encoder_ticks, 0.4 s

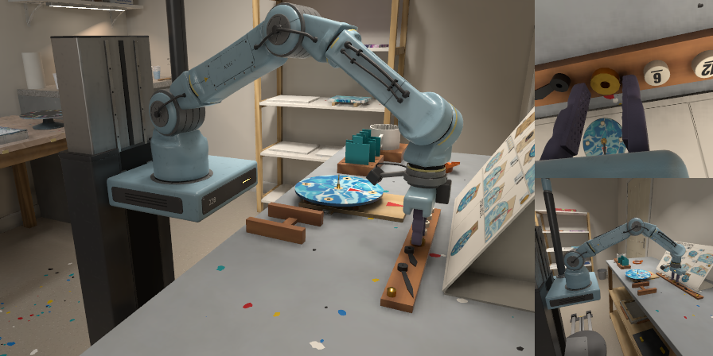R joints 11 57 -5 67 -13 65 -34, 694 -155 33, 1 0 -100, 1 100 0, 32. Torso joints 524. Base. Camera 766 -926 364, -42 86 -30, 90 43 -1
2176,2698,1989,2809,1904,2793,1658,32,524,0,0,2048

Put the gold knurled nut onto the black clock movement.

2180,2706,1992,2807,1905,2784,1653,0,524,0,0,2048
